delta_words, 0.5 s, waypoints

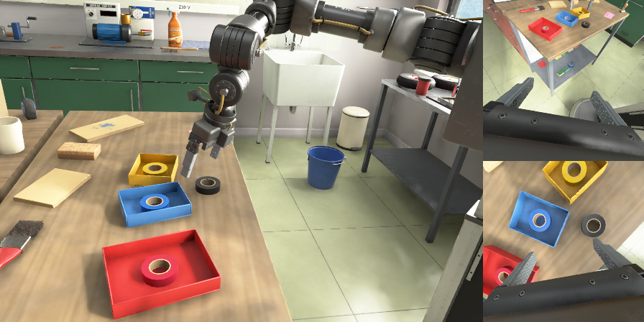R -67 403 785, -27 95 15, 49 0 87, 110. L 414 282 340, -62 64 46, 65 8 76, 110. Camera 535, 3 45 89, 100 -7 0

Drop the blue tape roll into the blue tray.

done
